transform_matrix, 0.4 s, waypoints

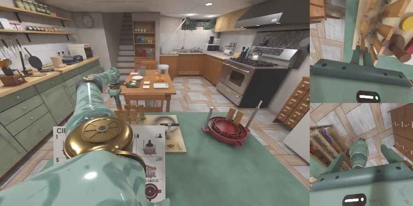R 298 -395 270, 0 1 -100, -57 -82 -1, 110. L 117 821 142, -1 0 -100, -38 -93 0, 11. Base. Head 67 31. Camera 99 84 554, 33 79 -51, 92 -38 0
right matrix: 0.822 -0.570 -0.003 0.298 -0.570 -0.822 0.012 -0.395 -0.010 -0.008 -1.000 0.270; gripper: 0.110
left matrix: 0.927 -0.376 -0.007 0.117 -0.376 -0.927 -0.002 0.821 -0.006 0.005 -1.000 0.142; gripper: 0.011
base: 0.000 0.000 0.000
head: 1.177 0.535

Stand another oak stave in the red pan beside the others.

right matrix: 0.822 -0.570 -0.003 0.298 -0.569 -0.822 0.013 -0.395 -0.010 -0.009 -1.000 0.270
left matrix: 0.927 -0.376 -0.007 0.118 -0.376 -0.927 -0.004 0.821 -0.005 0.006 -1.000 0.266; gripper: 0.000
